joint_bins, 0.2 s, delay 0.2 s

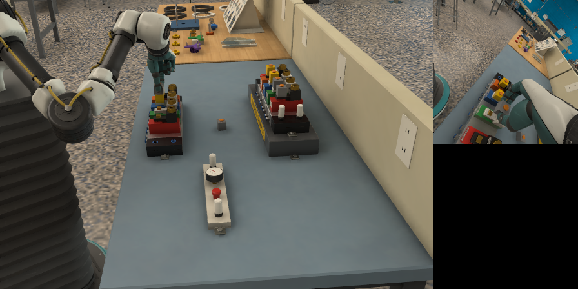R joints 17 52 126 80 -90 -20, 411 -272 155, 0 0 -100, 52 85 0, 20, tips 15 29 124, 23 65 125, 6 64 125, -10 43 56, -22 41 51. Torso joints 354. Base. Camera -138 -1418 638, 48 73 -48, 83 -56 -3

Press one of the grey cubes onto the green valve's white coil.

127 130 128 130 130 128 15 128 128 128 128 128 128 128 128 128 128 128 128 128 128 128 128 128 128 128
